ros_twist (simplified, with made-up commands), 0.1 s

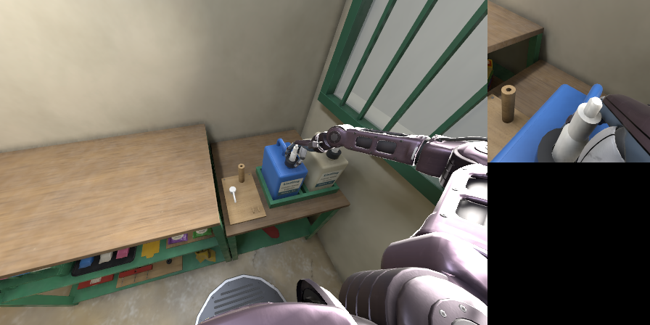R 499 -316 255, -11 35 -93, 99 8 -8, 44, tips 13 11 104, 21 67 105, 5 68 105, -9 33 49, -18 34 44. Base. Head -14 49. Camera 126 -22 735, 64 -16 -75, -25 -97 0

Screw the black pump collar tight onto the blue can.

twist: {linear: {x: 0.000, y: 0.000, z: 0.000}, angular: {x: 0.03, y: 0.04, z: -1.14}}
gripper: {position: 0.029}
thumb: {thumb_x: 0.000, thumb_y: 0.000, thumb_z: 0.000}
index: {index_x: 0.000, index_y: 0.000, index_z: 0.000}
middle: {middle_x: 0.000, middle_y: 0.000, middle_z: 0.000}
ring: {ring_x: 0.000, ring_y: 0.000, ring_z: 0.000}
little: {little_x: 0.000, little_y: 0.000, little_z: 0.000}
cmd_vel: {linear: {x: 0.000, y: 0.000}, angular: {z: 0.00}}
head: {pan: 0.00, tilt: 0.00}
